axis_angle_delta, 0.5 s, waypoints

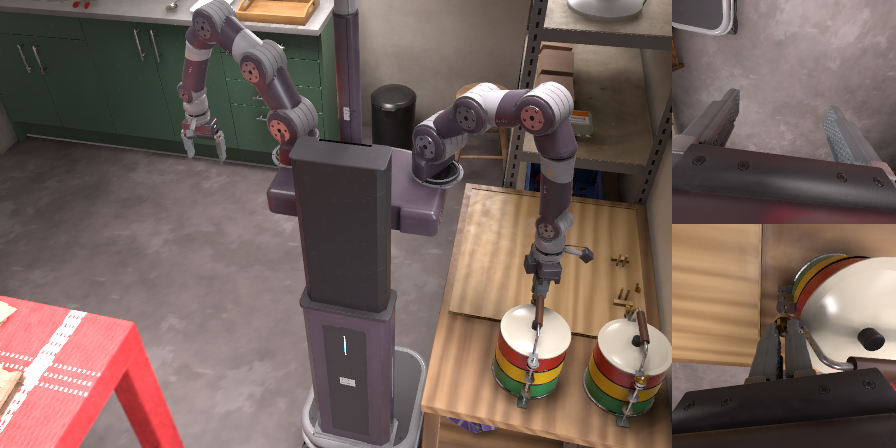R -105 -476 198, -1 -1 -100, -96 -29 1, 10. L 172 528 267, 0 0 -100, 0 100 0, 94. Base. Camera -1248 -346 1396, 71 24 -67, 27 -96 -5

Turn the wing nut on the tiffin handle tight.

right position: 0.0 0.0 1.1; rotation: -0.02 -0.06 -1.00 2.8; gripper: 1.0
left position: 0.0 0.0 0.0
base: 0.0 0.0 0.0
